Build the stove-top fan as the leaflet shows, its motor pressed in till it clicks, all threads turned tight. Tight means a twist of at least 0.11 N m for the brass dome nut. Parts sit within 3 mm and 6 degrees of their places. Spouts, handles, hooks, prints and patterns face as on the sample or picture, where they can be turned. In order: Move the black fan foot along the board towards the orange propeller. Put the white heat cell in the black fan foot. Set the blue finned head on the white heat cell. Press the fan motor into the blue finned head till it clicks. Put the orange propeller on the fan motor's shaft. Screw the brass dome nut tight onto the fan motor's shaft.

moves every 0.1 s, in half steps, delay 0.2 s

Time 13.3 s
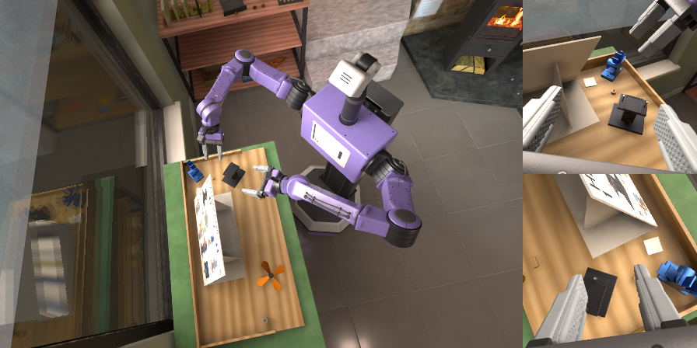C566 R419770382491587451400495508049e454742488 L459759355417546533539504592094e578712294

R402632445536492495500 L418612599490514474500
R405636446536490495500 L420614594490514474500
R413634448536490495500 L424614589491514475500
R430622457532492496500 L436602573493512479500
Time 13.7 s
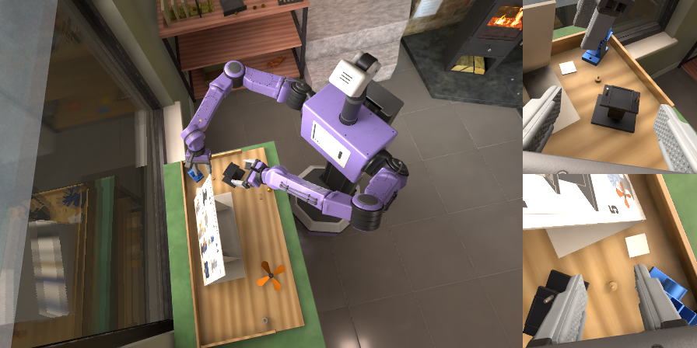C566 R403791374496595469400497502049e445738468 L446776371427558537546502589094e554712306

R451602466526494497500 L451586555495510482500
R472566479 L469556534496506489500
R489534488507498501500
hold
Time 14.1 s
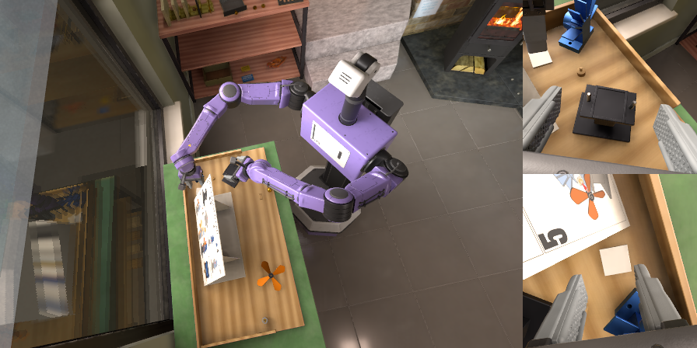C566 R392810367501599486400501497049e441742444 L436792382437568538552500585094e537723316

hold
hold
hold
R500500500
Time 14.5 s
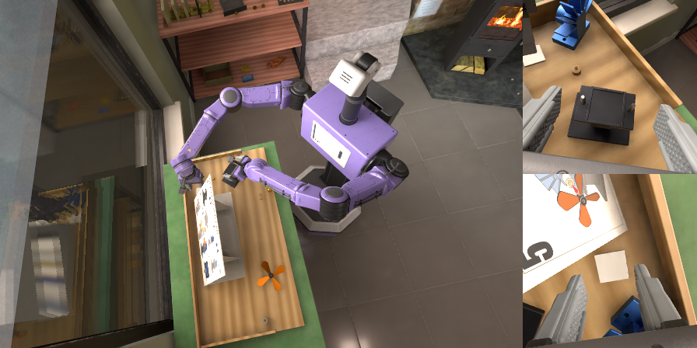C566 R391812367501599488400500497049e441744439 L435794384439569538553500585094e534727318

hold
R500516500 L498508504
R500544496 L492526507
R498566492 L484546509
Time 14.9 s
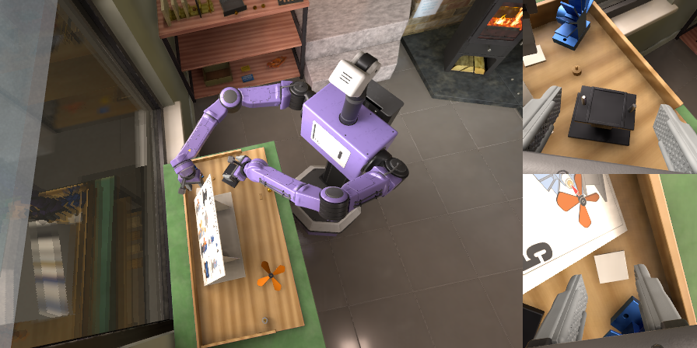C566 R391812366500599488400500497049e441744439 L435794384439569538553500585094e534727318

R497574490 L476562511
R498560492 L476566514
R502536495501498502500 L480556514
L487538510
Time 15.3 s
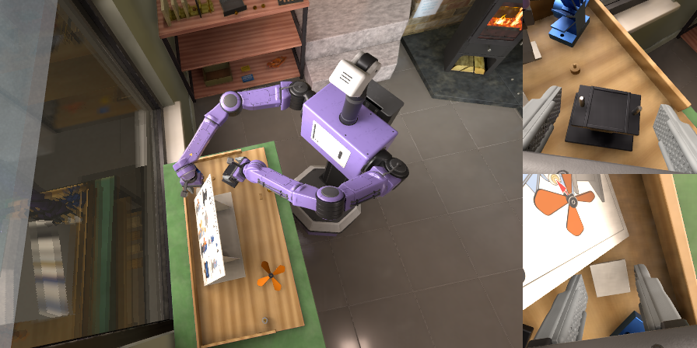C566 R391821365501599488400500497049e441748437 L433801385439569538553500585094e532731320

R503504501
R500500500500500500500
R500500500
hold
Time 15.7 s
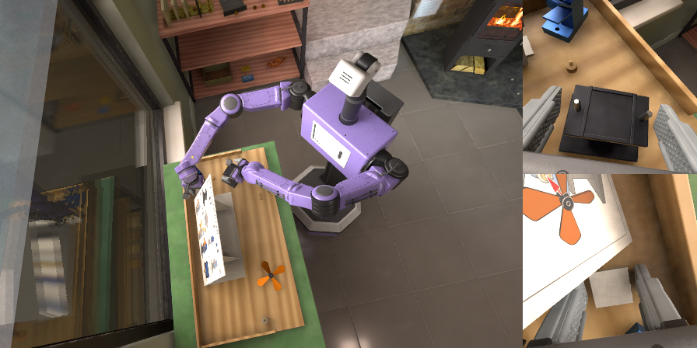C566 R391825365500599488400500496049e441750436 L431807387439569538553500585094e529736323

L500500500
R500500500500500500460 L500500500500500500460
R500500500500500500460 L500500500500500500460
R500500500500500500460 L500500500500500500460
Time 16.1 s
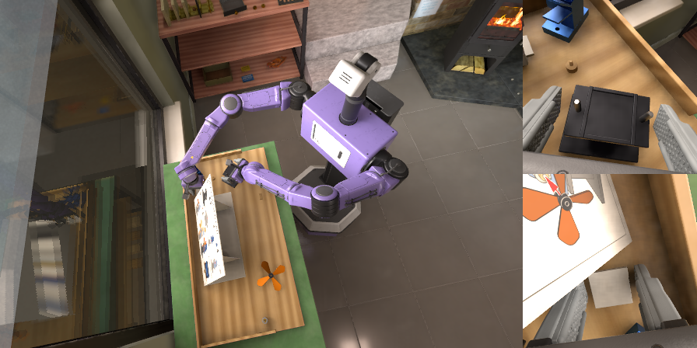C566 R391825365500599488400500496049e441750436 L431807387439569538553500585092e529736323

R500500500500500500490 L500500500500500500490
R500500500500500500490 L500500500500500500490
R500500500500500500490 L500500500500500500490
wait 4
L512480500
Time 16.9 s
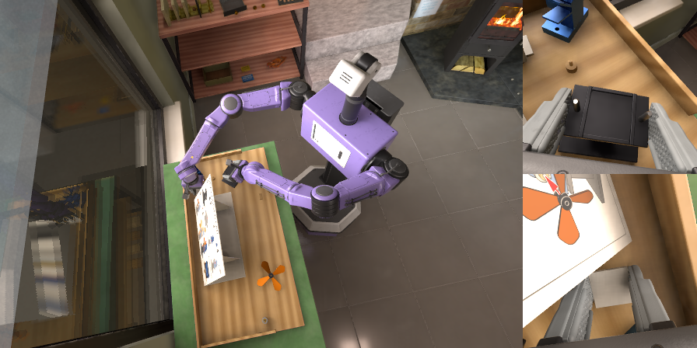C566 R391825365500599488400500496038e441750436 L431807387439569538553500585076e529736323

L528460500500502500500
L560440489500506500500
L595432473500508500500e566420442
L622436447500510500500e590420419
L634446424500512500500e608438402
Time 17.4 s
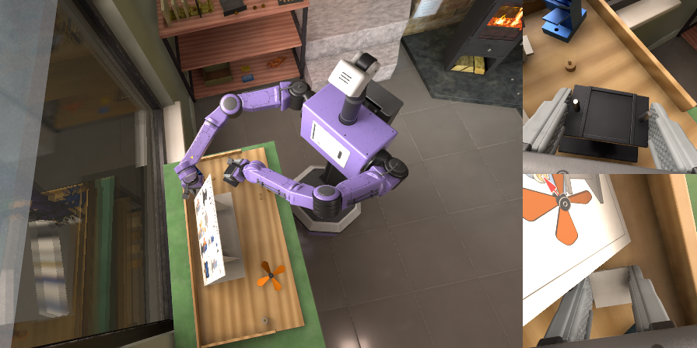C566 R391825365500599488400500496038e441750436 L434803386439570539554500584076e531732321

L626462398500512500500e621476385
L611476380500514500500e628516377
L582492361501514502500e624558379
L554506348503514501500e613584392
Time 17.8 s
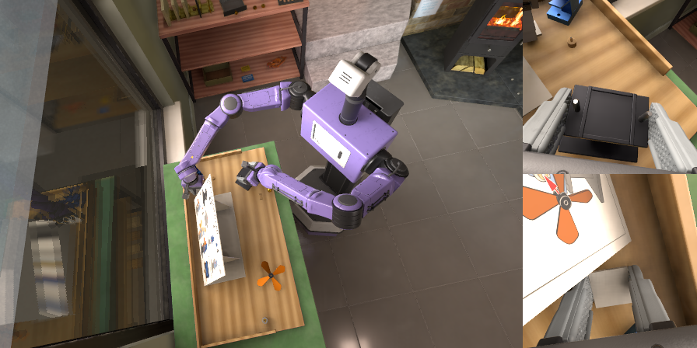C566 R391825365500599488400500496038e441750436 L452795376442570541558500581076e545721307

L525522341503514501500
L503536347502512499500
L486548370500510500500
L475556399500508500500
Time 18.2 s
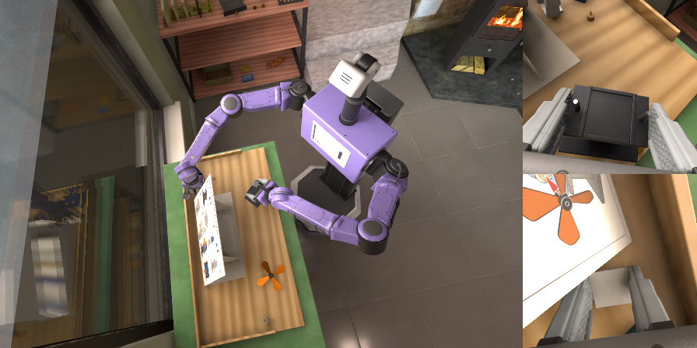C566 R391825365500599488400500496038e441750436 L463795354445570546564500577076e563731290

L478554437
L483550466
L492532486501502502500
hold
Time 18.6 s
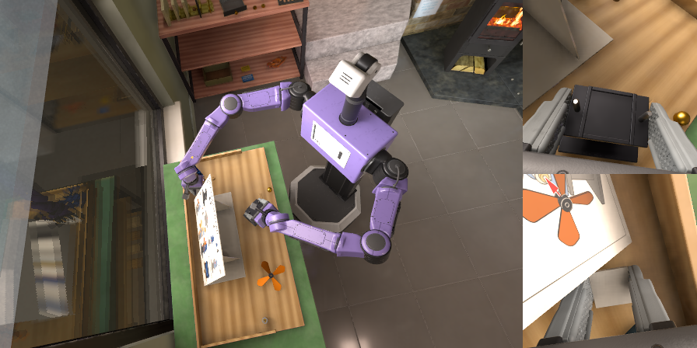C566 R391825365500599488400500496038e441750436 L460803337447570549568500574076e566744286

hold
hold
L503498501
hold
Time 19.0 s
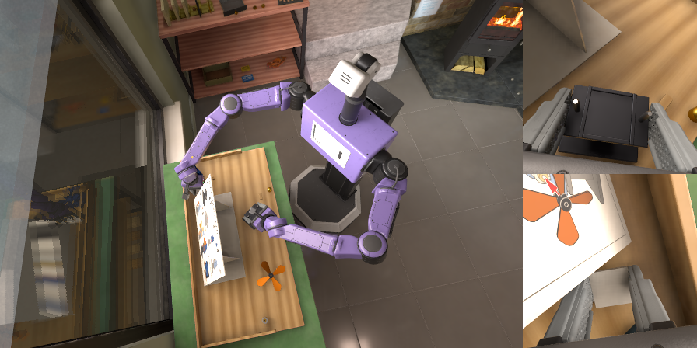C566 R391825365500599488400500496038e441750436 L458807335447569549568500573076e566747286

R501496502 L501500502500500500518
R502480503
R501460506
R499442507
R501430513500502500500
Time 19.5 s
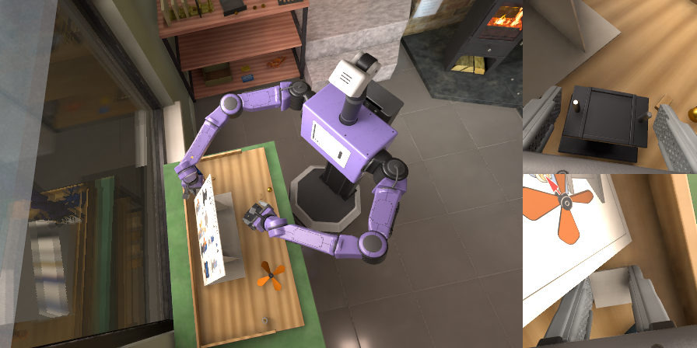C566 R391824365500599488400500496038e441750436 L459807335447569549568500573094e566747286

R501414527500506500500
R507398544500510500500 L502498499
R520382564502518499500 L507480496
R539376577502524499500 L513460490
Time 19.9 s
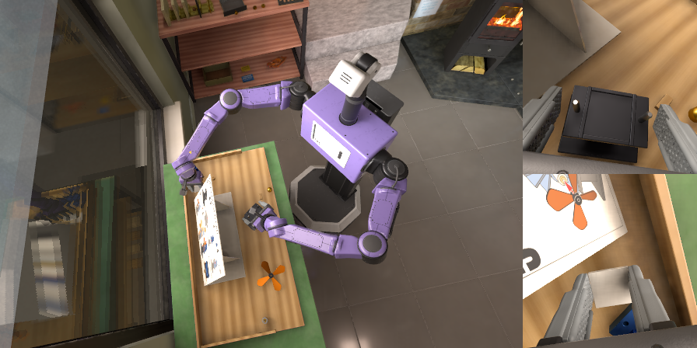C566 R391814367500599488400500497038e441745440 L459807335447569549568500573094e566747286

R571384581502534499500 L519442485
R602398575501542497500 L521436476500496500500
R630418546501548497500 L522434453500482500500
R644434510501550497500 L523436423500462500460
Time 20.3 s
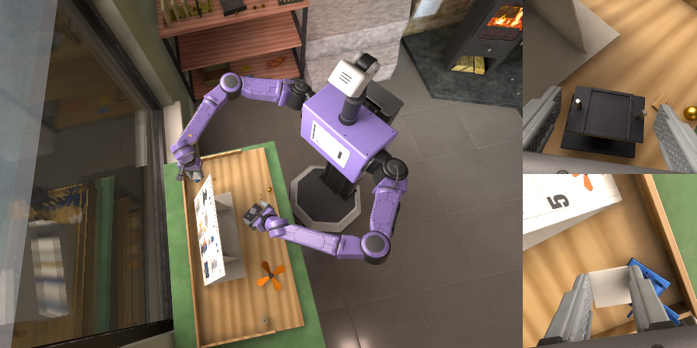C566 R395796377498599488400499508038e443736454 L460803334447569549568500573094e568745285

R648450464502548499500 L523446379500440500460
R645462427502544499500 L524460344500426500460
R636478400502538499500 L524474319500418500481e576446500
R629492383500534500500 L521486306500416500500
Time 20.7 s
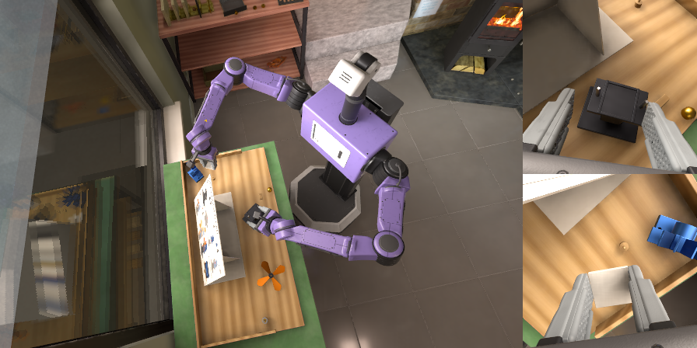C566 R415785382496599488406500533038e446731467 L463793324440569540556500583055e576739283

R618512376499530498500 L519496303500414500500
R611528371497528499500 L521502302500414500500
R605542369499526498500 L521510302500414500500
R601552367499524498500 L522514299500414500500
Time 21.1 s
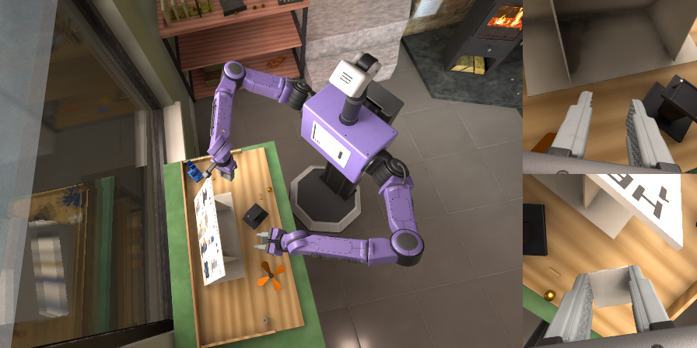C566 R436782365493599490414499551038e446727454 L467790296429569512516500599036e587732283

R591560373497522499500 L522522299497412499500
R579566384497520499500e518534375 L523528301497412499500
R556566408497516499500 L520536305497412499500
R537562435 L517544315497414499500
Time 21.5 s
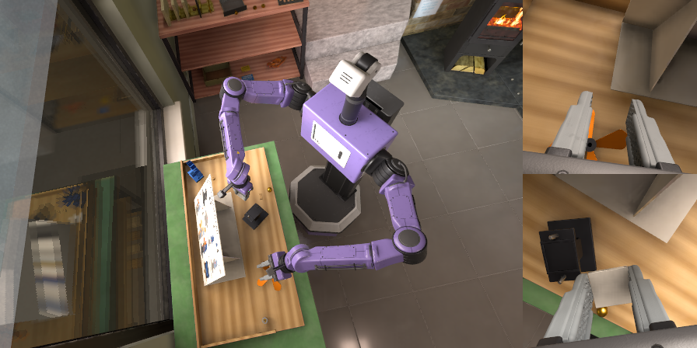C566 R451789345493599492422499562038e447727433 L470792265431570480471499596036e587729285

R518556462498506501500 L511552344497424499500
R508550482 L506554381497436499500
R501536493 L502542427497458499500
hold
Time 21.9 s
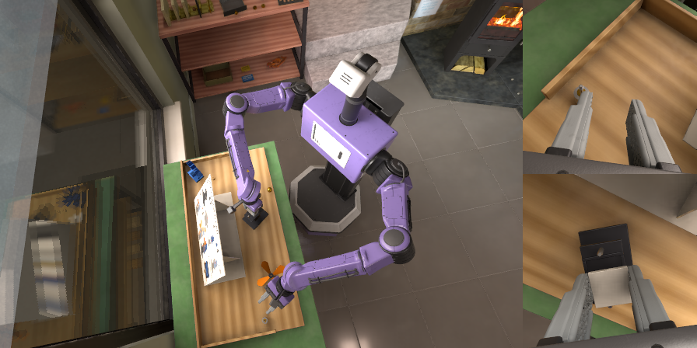C566 R459799333492599492426500568038e449732420 L473798236447570452432499573036e577731285

hold
R503502501
L500502500500498500500
hold
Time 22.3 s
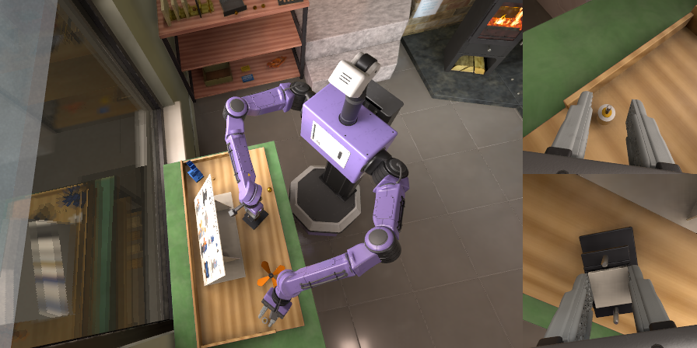C566 R459803332492599491427500568038e449734418 L473803227457570442420500560036e570734286

hold
hold
R500502500498500501500
R500506500
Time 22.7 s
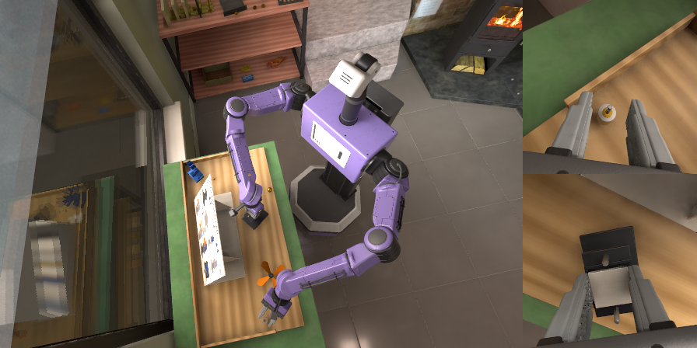C566 R459803332491599491427500568038e449734418 L473804227457570442419500559036e570735286

R500510500
hold
hold
hold
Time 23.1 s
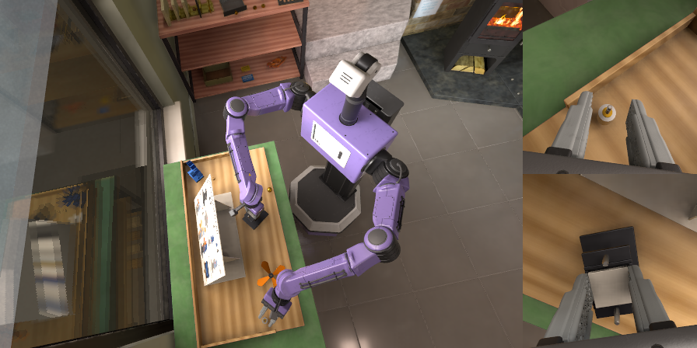C566 R459804332491599491427500568038e449735419 L473804227458570442419500559036e570735286

hold
R501500502500500500514
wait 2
R498500501
hold
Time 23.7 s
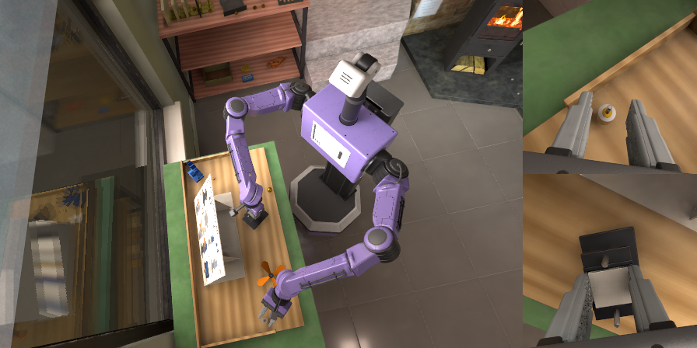C566 R459805332491599490427500568038e449735419 L473804227458570442419500559036e570735286

hold
R500496500
R503480501
R505458504
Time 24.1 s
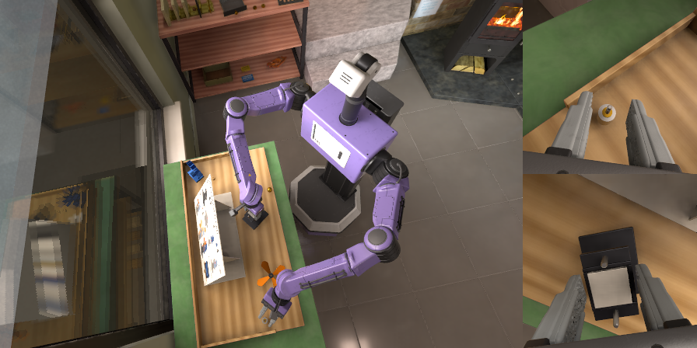C566 R459805332491599491427500568052e449735419 L473804227458570442419500559036e570735286

R505442509500502500500
R499434519500506500500
R485438547501516502500
R465440580500526504500
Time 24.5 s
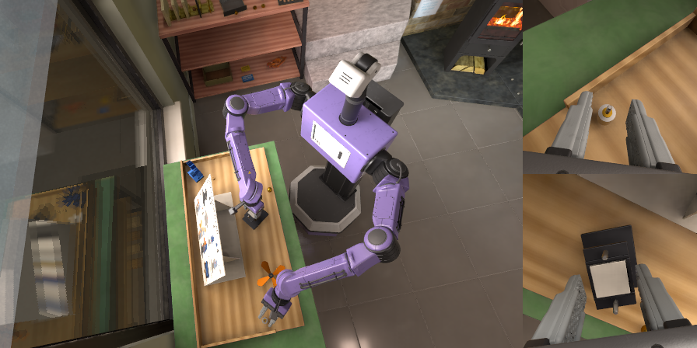C566 R459800333491599490427500568052e449733420 L473804227458570442419500559036e570735286

R441450614500536504500
R423458636501542506500
R411468647501546506500 L499498503
R406476650501548506500
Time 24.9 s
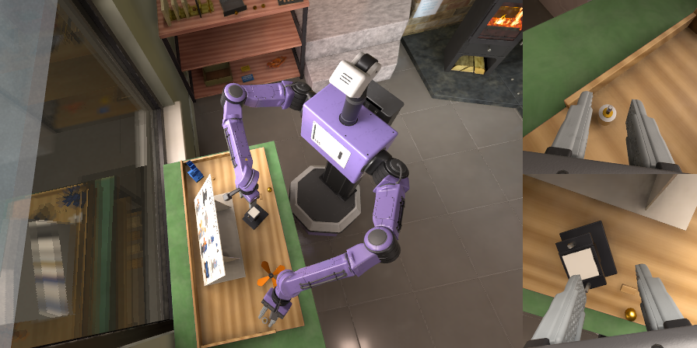C566 R454790345488599492437499578052e447727429 L473804227458570442419500559036e570735286

R400480649501550506500
R398484648502552508500
R391488645502556508500
R385492641502560508500
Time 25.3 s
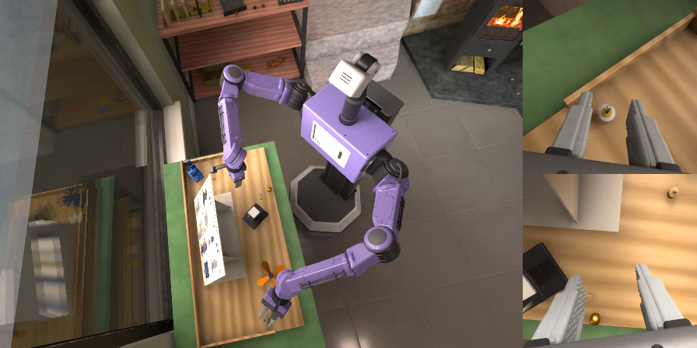C566 R439786367483598495459497591052e446726451 L473804227458570442419500559036e570735286

R375496633501568511500
R365500623502576512500
R354506599503588514500
R345514572503598514500
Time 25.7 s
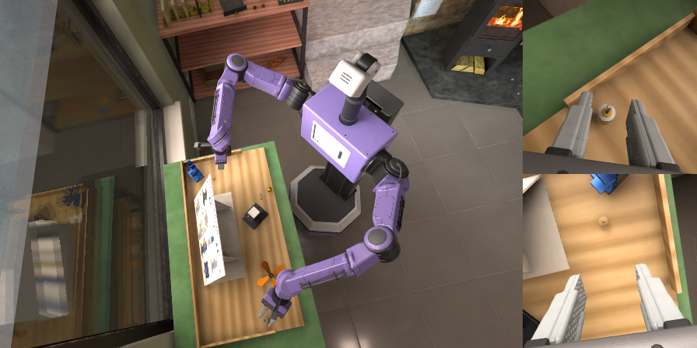C566 R424784386479598500485496599052e448729469 L473804227458570442419500559036e570735286

R344530529502608515500
R353544489503608517500
R387556458503594517500
R426558447502572515500
